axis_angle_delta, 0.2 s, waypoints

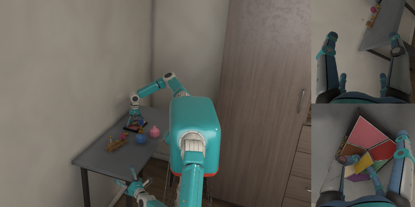R 384 -550 34, -1 -1 -100, 80 -60 -1, 24, tips 0 -18 123, 85 0 117, 0 19 123, -85 0 117. L 345 167 74, 53 -84 -7, -82 -50 -28, 126, tips 0 73 123, 73 0 123, 0 -73 123, -73 0 123. Base. Camera 172 1425 1098, 3 -91 -41, -100 -4 2

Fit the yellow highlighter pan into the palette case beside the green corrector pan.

right position: 0.0 0.0 0.0; gripper: 0.9; thumb: 0.0 0.3 -0.1; index: 0.0 0.0 0.0; middle: 0.0 -0.5 -0.2; ring: 0.0 0.0 0.0
left position: 0.0 0.0 0.0
